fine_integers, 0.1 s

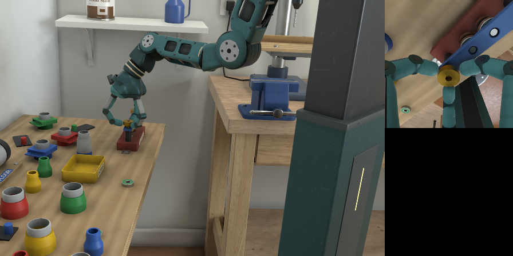R 468 115 71, -1 0 -100, -56 -83 1, 33, tips 0 -25 136, 22 13 136, -22 13 136. Base. Camera -500 880 501, 65 -69 -33, -72 -70 6
46826,11534,7144,30028,-9098,-68,3334,0,-2468,13629,2173,1255,13612,-2176,1256,13618,0,0,0

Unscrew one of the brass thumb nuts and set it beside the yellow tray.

46834,11569,7036,27772,-14634,38,2535,0,-2087,13629,1845,1096,13613,-1848,1098,13619,28,0,0
